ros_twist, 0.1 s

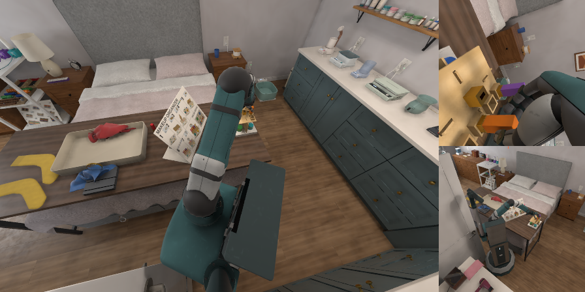R 29 -687 999, -41 -30 -86, 50 -86 7, 28, tips 15 25 125, 21 68 126, 4 68 126. Base. Head -70 55. Camera -35 105 1648, 20 -54 -82, -94 -34 0

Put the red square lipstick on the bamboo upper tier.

twist: {linear: {x: 0.000, y: -0.001, z: 0.088}, angular: {x: 0.00, y: 0.00, z: 0.00}}
gripper: {position: 0.027}
thumb: {thumb_x: 0.000, thumb_y: 0.000, thumb_z: 0.000}
index: {index_x: 0.000, index_y: 0.000, index_z: 0.000}
middle: {middle_x: 0.000, middle_y: 0.000, middle_z: 0.000}
cmd_vel: {linear: {x: 0.000, y: 0.000}, angular: {z: 0.00}}
head: {pan: 0.00, tilt: 0.00}
